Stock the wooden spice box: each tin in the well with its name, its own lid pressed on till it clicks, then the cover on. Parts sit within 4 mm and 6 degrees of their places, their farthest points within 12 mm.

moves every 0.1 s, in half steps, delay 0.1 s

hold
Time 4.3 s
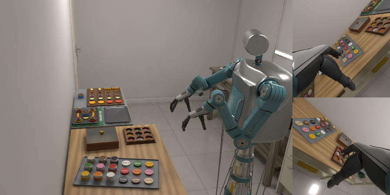C523 R563697678500600500400500494096t515488623i523605624m506606625e614673744 L574688601500600500600500506096t515512623i521394624m504394625e639697590

hold
Ri501500500
Ri502500500m501500500
Rm502500500
Rm502500500
hold
Ri501500500
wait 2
L494492497500500503500e492498490
L487480494499500507500e481494480
L477462487499500513500e468490473
L465446482498498517500e453482465
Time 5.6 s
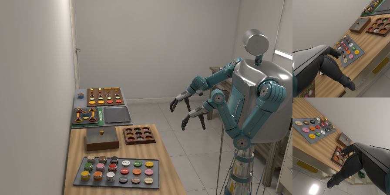C523 R563697678500600500400500494096t515488623i524605624m506606625e614673744 L572685600497600500600503506096t515512623i521394624m504394625e635696587

L456428477497498524500e443474459
L456416474497498527500e436466442
L460412472497498527500e436456428
L465412473497498527500e441448419
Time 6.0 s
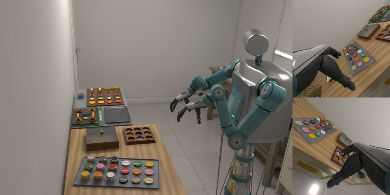C523 R563697678500600500400500494096t515488623i524605624m506606625e614673744 L562670595479598498598521508096t515512623i521394624m504394625e622689575

L469410475497498527500e446442419
L473406476497498527500e452442437
L477402474499498528500e457448464
L483400474499498528500
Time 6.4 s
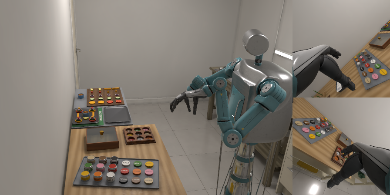C523 R563697678500600500400500494096t515488623i524605624m506606625e614673744 L556652590463593495592537508096t515512623i521394624m504394625e613680564

L489398474497496530500
L493398475497496530500
L499400475497496527500
L503404476497498527500
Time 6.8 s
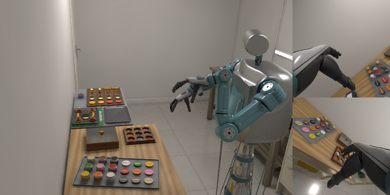C523 R563697678500600500400500494096t515488623i524605624m506606625e614673744 L552630585444583493582556510096t515512623i521394624m504394625e605670561

L507404477497498527500
L513400477499496528500
L519400476499496528500
L523406478497498527500
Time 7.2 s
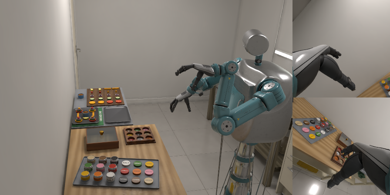C523 R563697678500600500400500494096t515488623i524605624m506606625e614673744 L554606579428568490567573511096t515512623i521394624m504394625e598656558

L530408479497498527500
L536404478499496528500
L537410480499496528500
L536422481498498526500
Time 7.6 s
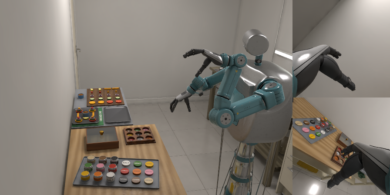C523 R563697678500600500400500494096t515488623i524605624m506606625e614673744 L559588575417554488553584510096t515512623i521394624m504394625e596647556

L529442486499498518500
L521460489499498513500
L511478494
L504492498
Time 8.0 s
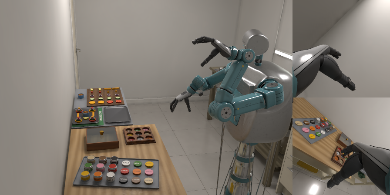C523 R563697678500600500400500494096t515488623i524605624m506606625e614673744 L565574571410541486540591510096t515512623i521394624m504394625e594638555

hold
hold
B501501501
B506504507
B515510516
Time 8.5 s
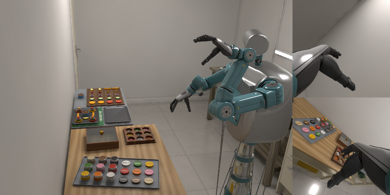C523 R563697678500600500400500494096t515488623i524605624m506606625e613673744 L566573571410541486540591510096t515512623i521394624m504394625e594638555

B526518527
B535526537
B542531546
B547535551
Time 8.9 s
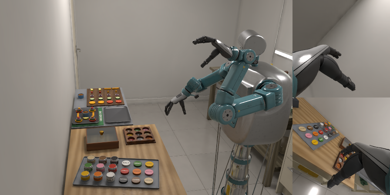C523 R551697662500600500401500486096t515488623i524605624m506606625e597673731 L562573556411541479539591513096t515512623i521394624m504394625e591638541

B550537554
B551537555
B549536554
B545534550
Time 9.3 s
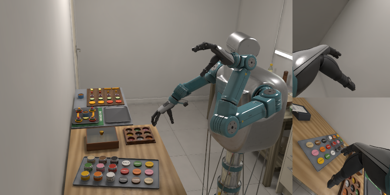C523 R529697625500600500405500470096t515488623i524605624m506606625e563673701 L557573522416541465536591520096t515512623i521394624m504394625e589638513

B540530544
B533524536
B524517526
B514510516
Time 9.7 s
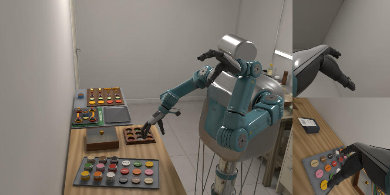C523 R516697591500600500409500458096t515488623i524605624m506606625e539673671 L558574492422541454533591525096t515512623i521394624m504394625e591638488

hold
hold
hold
hold
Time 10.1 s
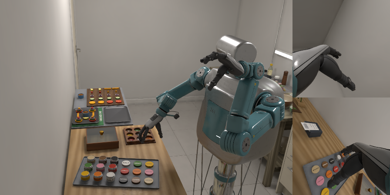C523 R515697584500600500411500455096t515488623i524605624m506606625e535673665 L559573487423541452533591525096t515512623i521394624m504394625e592638483

hold
hold
hold
hold
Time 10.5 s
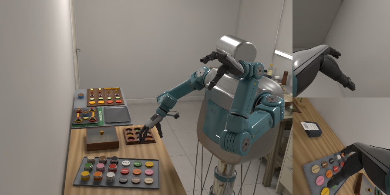C523 R514697585500600500411500455096t515488623i524605624m506606625e535673665 L559573487423541451533591525096t515512623i521394624m504394625e592638484

L500500500
hold
hold
hold
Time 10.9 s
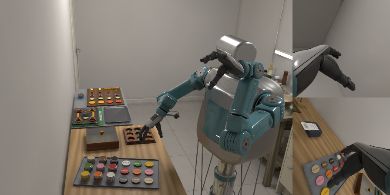C523 R514697584500600500411500455096t515488623i524605624m506606625e535673665 L559573487423541451533591525096t515512623i521394624m504394625e592638484

R496500499503496500500
R491500495506492500500e487484499
R485500492508488500500e477474498
R478500494510484498500e473464500
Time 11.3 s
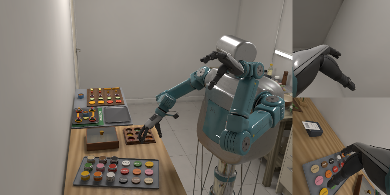C523 R513697584500600503413501452096t515488623i524605624m506606625e534672665 L559573487423541451533591525096t515512623i521394624m504394625e592638484

R471498496513482498500e469456499
R463494499514480496500e466446499
R456490504514480496500e466438502
R448482510514482496500e466430504
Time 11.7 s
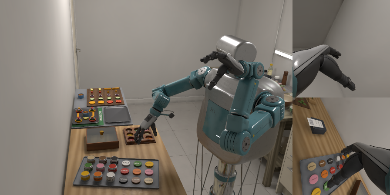C523 R507696584501599512420508441096t515488623i524605624m506606625e528663664 L559573487423541451533591525096t515512623i521394624m504394625e592638484

R440474516514486496500e469424507
R433466520510488495500e475420510
R428456526507492495500e481416515
R422446532501496496500e487416518
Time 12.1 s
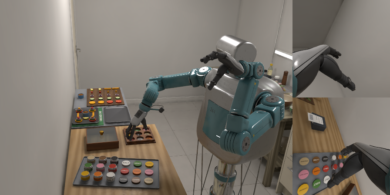C523 R494690588502598521427516434096t515488623i524605624m506606625e521647666 L559573487423541451533591525096t515512623i521394624m504394625e592638484

R421438536497500497500e494420522
R424430539493504499500e500424521
R427424542489506501500e505430524
R430420542486506501500e510438525
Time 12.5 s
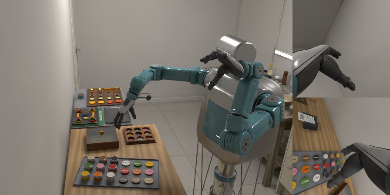C523 R477677595504598519427516434096t515488623i524605624m506606625e520630670 L559573487423541451533591525096t515512623i521394624m504394625e592638484

R437422540483508504500e513446525 Le501500499
R447428538485508505500e515454525
R455436535485508505500e514464521
R463444529487506505500e512472516
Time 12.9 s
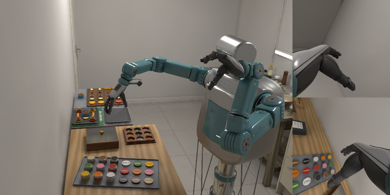C523 R465661603503600507423507436096t515488623i524605624m506606625e522618675 L559573487423541451533591525096t515512623i521394624m504394625e592638483

R473458524490504505500e511482515
R484472515493504505500e506486508
R493488507496502502500
hold
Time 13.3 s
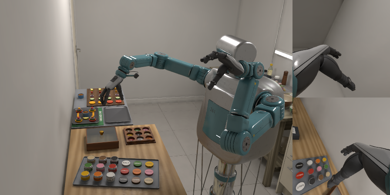C523 R460653607500600500421500439096t515488623i524605624m506606625e524613678 L559573487423541451533591525096t515512623i521394624m504394625e592638483

hold
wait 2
R500502500 L500502500
R499510499e496520499 L499510499e497510503
R499520499e494538497 L499518499e494520503
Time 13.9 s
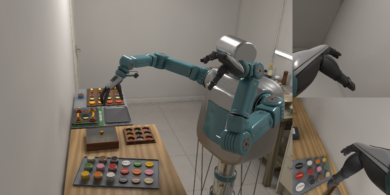C523 R460653607500600500421500439096t515488623i524605624m506606625e524614678 L559574487423541451533591525096t515512623i521394624m504394625e592638483

R499530501e493550499 L497528500e493526502
R500536500e494554500 L500536500e494532500
R500542500e493560499 L500544500e494540500
R500550500e493564499 L500550500e494548500
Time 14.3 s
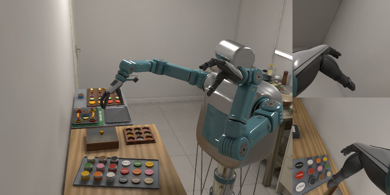C523 R459661607500600500421500439096t515488623i524605624m506606625e523626678 L559582487423541452533591525096t515512623i521394624m504394625e590646484

R500556500e493564499 L499554499e496552499
R499552499501500499500e493560499 L499550499e494548497
R499544499e494556497 L499546499e491540498
R500546500e494558500 L500546500e490540499
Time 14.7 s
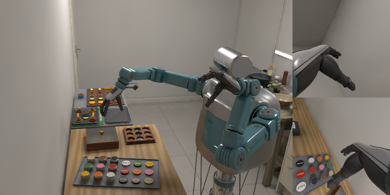C523 R459671607500600500421500439096t515488623i524605624m506606625e522637678 L559591487423541451533591525096t515512623i521394624m504394625e590655483

R500546500e496558502 L500546500e491540498
R500546500e494556500 L500544500e491540498
R500542500e494552500 L499542499e491536498
R500542500e496552502 L499544499e490536496
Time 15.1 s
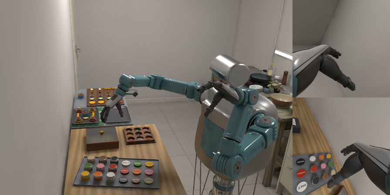C523 R459681607501600500421501439096t515488623i524605624m506606625e521649678 L558601487423541451533591525096t515512623i521394624m504394625e588664483

R500546500e494556500 L500546500501500499500e490538496
R500542500e494550500 L500540500e493530493
R500540500e494548500 L499538501500500500500e510526474
R501544499e494550500 L499542501e532524453
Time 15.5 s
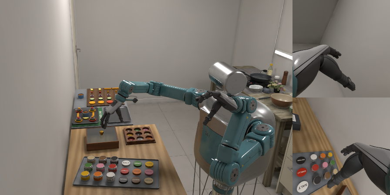C523 R459691607500600500421501439096t515488623i524605624m506606625e519662678 L558611487423542452533591526096t515512623i521394624m504394625e587673480

R500544497e494550500 L500542500e539522449
R499538499e494548500 L501540499e531520460
R499536501e494548500 L500538500e520522469
R500540503e493550502 L499540499e520522472
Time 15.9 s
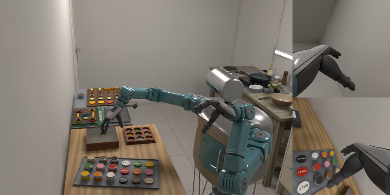C523 R459699607500600500421501439096t515488623i524605624m506606625e518670678 L558619487423542451533591526096t515512623i521394624m504394625e592676473

R500546500e493552502 L499544499e525524469
R501546499e493552502 L500544500e524522471
R500542500e492552500 L500544500e520524475
R499540501e492552500 L493548496501500499500e509532481
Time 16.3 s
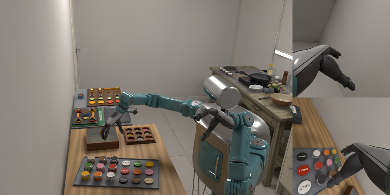C523 R459709607500600500421501439096t515488623i524605624m506606625e517684679 L558629487423542451533591526096t515512623i521394624m504394625e598682465

R500544500e492554500 L484556491501500496500e498546487
R500546500e492558500 L478562488503500494500e488556492
R500542500e492556500 L478558488e486556495
R500534500e490552499 L481548491503500497500e483546495
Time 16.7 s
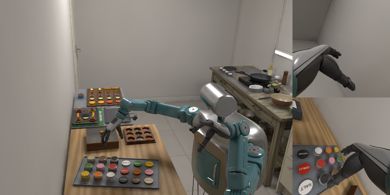C523 R459718607500600500421501439096t515488623i524605624m506606625e515696679 L554642485424545452536589527096t515512623i521394624m504394625e596693463

R503524500e491546498 L487538494e483534495
R501516501e494534497 L490526496500500497500e489522498
R501506501e497520497 L496512499
R503500500499500501500
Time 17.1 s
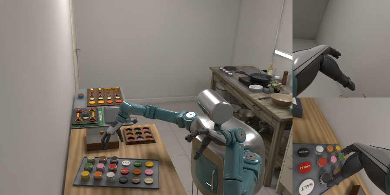C523 R459721607500600500421500439096t515488623i524605624m506606625e514703678 L552647484425546452537589527096t515512623i521394624m504394625e594698462

R501502499
hold
hold
R482504508501498499500t500501500i500497501m500499500
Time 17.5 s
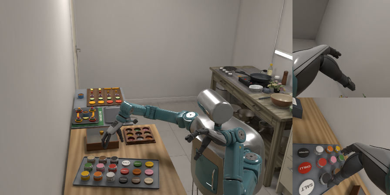C523 R459722607500600500421500439096t515488623i524605624m506606625e514703678 L552647484425546452537589527096t515512623i521394624m504394625e594698462

R464506516501496499500t500506501i500490501m500493500
R443520524500494500500t500511501i500485501m500488500
R431536529500492500500t500515501i500488500m500488500
R433558529500494500500t500513500i500490500m500488500
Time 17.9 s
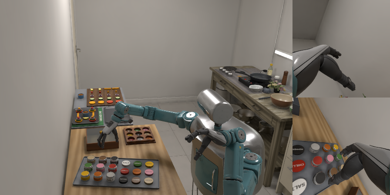C523 R451724611501600500423500436085t515496624i524593626m506598625e513704677 L552647484425546452537589527096t515512623i521394624m504394625e594698462

R447576522501496501500t500511500i500496500m500489500
R468578514501496501500t500506500i500495500m500495500
R485568508m500495500
R494552503t500508500i500496500
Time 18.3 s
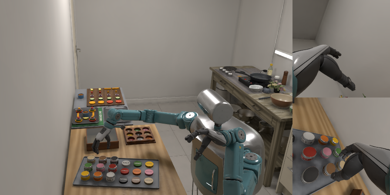C523 R441741615501600501426501433063t515509624i524585626m506587625e512709675 L552647484425546452537589527096t515512623i521394624m504394625e594698462

R499536501t500501500i500499500
R499518501t500506500i500497500m500497500
R500506500t500497500i500501500m501500500
Ri500501500
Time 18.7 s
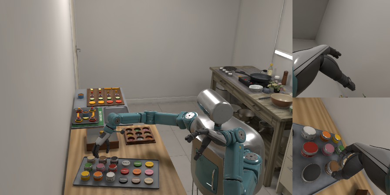C523 R441745616500600501426501433055t515513624i524583626m506583625e513711675 L552647484425546452537589527096t515512623i521394624m504394625e594698462

Rm500501500
hold
hold
R501512501t500502500i500499500m500499500
R504526501499500501500t500507500i500497500m500497500
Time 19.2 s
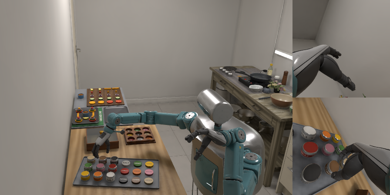C523 R441745616500600501426501433060t515510624i524584626m506584625e513711675 L552647484425546452537589527096t515512623i521394624m504394625e594698462

R504536501t500502500i500499500m500499500
R501536501t500499500i500499500
R500532500
R500524500
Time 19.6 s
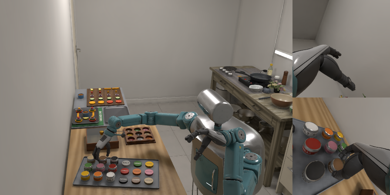C523 R441752616500600500425500433055t515513624i524583626m506583625e514713677 L552647484425546452537589527096t515512623i521394624m504394625e594698462

R500512500
hold
hold
Rt500503500i500497500m500497500
Rt500508500i500492500m500492500
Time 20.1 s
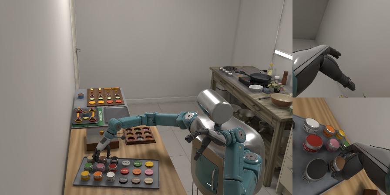C523 R441755616500600500425500433056t515511624i524582626m506583625e515714677 L552647484425546452537589527096t515512623i521394624m504394625e594698462

Rt500512500i500488500m500488500
Rt500507500i500493500m500492500
Rt500504499i500499499m500500499
Rt501513498i499497499m500498498
Rt502520496i499493498m500494497
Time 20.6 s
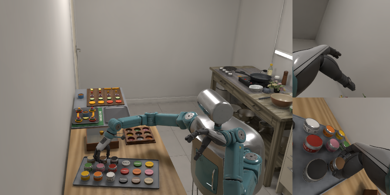C523 R441755616500600500426500433045t515516625i524576625m506576625e515714677 L552647484425546452537589527096t515512623i521394624m504394625e594698462

Rm500492498
R500496500t501519496i499488498m500489498
R500482503
R503462508500502500500
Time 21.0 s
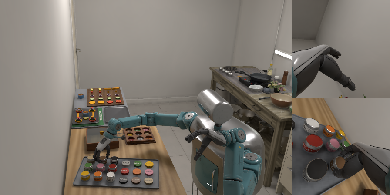C523 R441754616500600500426500433043t515518624i524576625m506576625e515714677 L552647484425546452537589527096t515512623i521394624m504394625e594698462

R508442526500504500500
R515432549500504500500
R522440571500506500500 L500500500
R528456588500508500500
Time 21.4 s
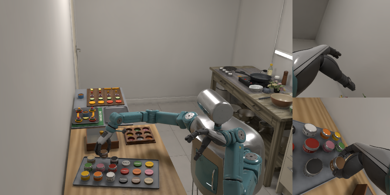C523 R443744621500600500424500435043t515518624i524576625m506576625e517710681 L552647484425546452537589527096t515512623i521394624m504394625e594698462

R532472596500510500500
R532484599500510497500
R533492600500510497500
R533496600500510500500
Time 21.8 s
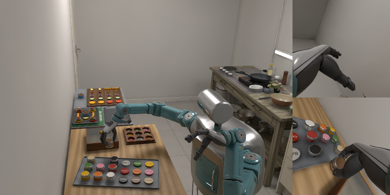C523 R449737641500600500420500440043t515518624i524576625m506576625e528702694 L552647484425546452537589527096t515512623i521394624m504394625e594698462

R532498602500510500500
R532500602500510500500e564446534
R532500602501510499500e566454528
R533498600501510499500e559460521
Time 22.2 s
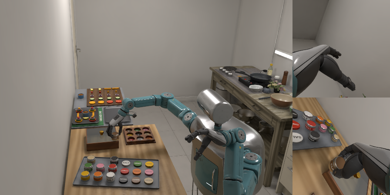C523 R456737662500600500416500446043t515518624i524576625m506576625e542690704 L552647484425546452537589527096t515512623i521394624m504394625e594698462

R533498600500510500500e553464516
R533500600500512500500e550474513
R532502602501512499500
R532502602501510499500
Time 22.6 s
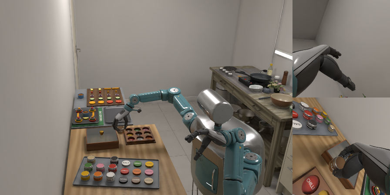C523 R464737686500600500411500454043t515518624i524576625m506576625e556682708 L552648484425546452537589527096t515512623i521394624m504394625e594698462

R533504600500510500500
R530506595500510500500
R527508581500508500500
R523512567501506499500
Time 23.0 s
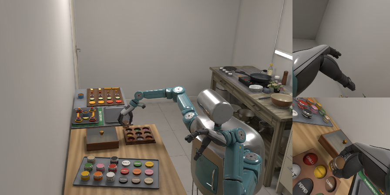C523 R470738705500600500408500460043t515518624i524576625m506576625e562681709 L552647484425546452537589527096t515512623i521394624m504394625e594698462

R515514546501504499500
R508514526
R503510511
R502504504500502500500
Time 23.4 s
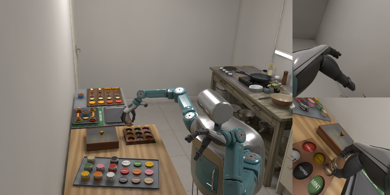C523 R474740715500600500407500463043t515518624i524576625m506576625e563683710 L552647484425546452537589527096t515512623i521394624m504394625e594698462

hold
hold
R499514499
R497530497
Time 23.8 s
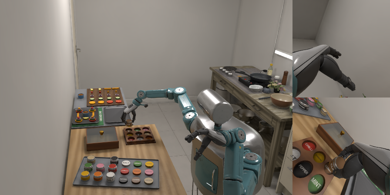C523 R474741716500600500407500463043t515518624i524576625m506576625e564683710 L552647484425546452537589527096t515512623i521394624m504394625e594698462

R498540496
R501538499
R501534501
R500528500
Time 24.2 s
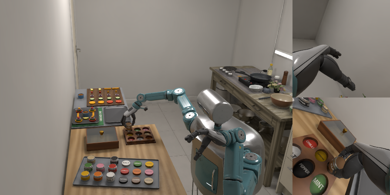C523 R474749715500600500407500463043t515518624i524576625m506576625e562685710 L552647484425546452537589527096t515512623i521394624m504394625e594698462

R499524499
R500520500
R500512500
hold
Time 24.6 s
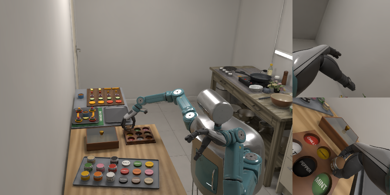C523 R474754715500600500407500463043t515518624i524575625m506576625e562686710 L552647484425546452537589527096t515512623i521394624m504394625e594698462

hold
Rt502515497i499492499m500493498
Rt501505500i500497500m500497500
Rt500499500i500501500m500501500
